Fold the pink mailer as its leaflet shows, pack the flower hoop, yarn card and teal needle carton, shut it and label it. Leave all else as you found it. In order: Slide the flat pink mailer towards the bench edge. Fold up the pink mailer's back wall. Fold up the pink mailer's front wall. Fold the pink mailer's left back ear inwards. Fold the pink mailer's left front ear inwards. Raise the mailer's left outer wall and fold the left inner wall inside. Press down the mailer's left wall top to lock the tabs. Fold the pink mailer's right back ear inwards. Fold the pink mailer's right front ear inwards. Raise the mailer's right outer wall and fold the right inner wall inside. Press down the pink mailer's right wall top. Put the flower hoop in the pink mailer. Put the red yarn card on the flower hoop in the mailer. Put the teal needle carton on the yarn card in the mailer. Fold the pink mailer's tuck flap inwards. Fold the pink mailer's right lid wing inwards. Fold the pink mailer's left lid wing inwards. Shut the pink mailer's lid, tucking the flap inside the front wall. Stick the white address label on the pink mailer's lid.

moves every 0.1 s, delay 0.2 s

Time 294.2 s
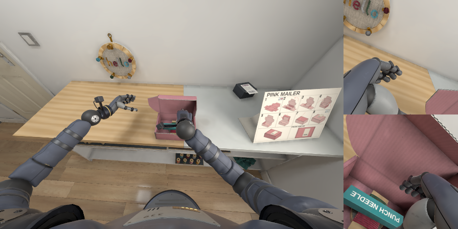C550 R508635351501598522506478597084t515497625i521596626m504596625r488597622l473595607e566626272 L441616375587538531533503406084t515503625i521404626m504404625r487403622l473403606e379603262 E500550

R510525502491500501500
R509525501492500501500
R507520501494500501500
R504513501496500500500
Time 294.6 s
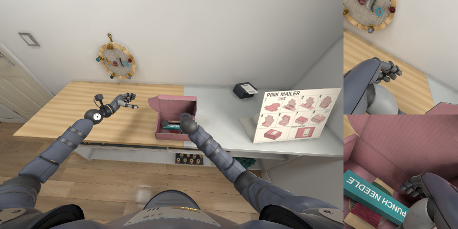C550 R513648352501600507506493600084t515497625i521596626m504596625r488597622l473595607e568626272 L441616377588534532534500406084t515503625i521404626m504404625r487403622l473403606e380603263 E500550

R502509500498500500500 L500499500
R501508500499500500500
R501507500499500500500
R500505500
